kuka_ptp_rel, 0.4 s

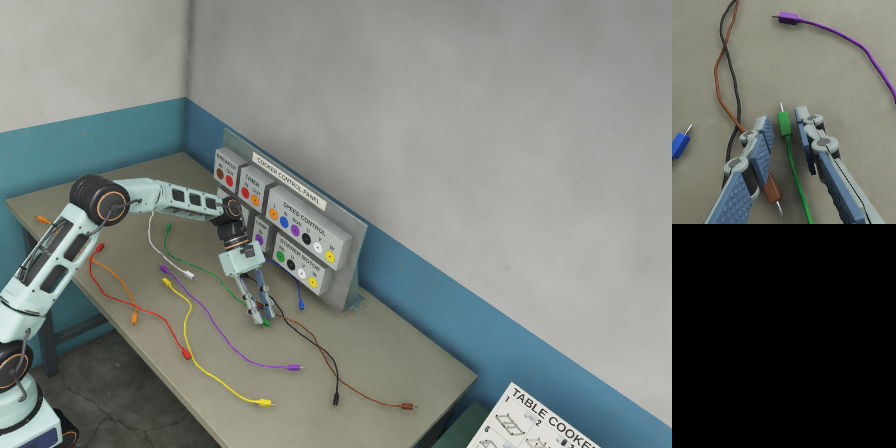R joints -16 43 -18 78 -35 69 110, 605 -151 26, -4 -71 -70, -100 5 1, 26. Torso joints 150. Base. Camera -176 -845 1072, 68 47 -57, 66 -72 20

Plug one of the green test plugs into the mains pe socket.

GRIP(0.0)
